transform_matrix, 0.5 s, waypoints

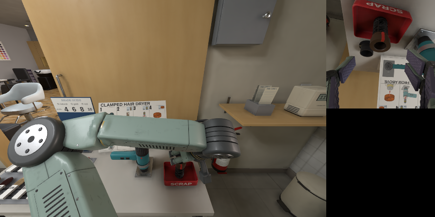R 548 -143 959, 56 5 -82, -9 100 0, 90. Camera 247 -14 1317, 90 -13 -42, -15 -99 0
matrix: -0.821 -0.092 0.563 0.548 -0.078 0.996 0.049 -0.143 -0.566 -0.003 -0.825 0.959; gripper: 0.090

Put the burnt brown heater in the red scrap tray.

matrix: -0.822 -0.092 0.562 0.537 -0.078 0.996 0.049 -0.145 -0.564 -0.003 -0.825 0.997; gripper: 0.110
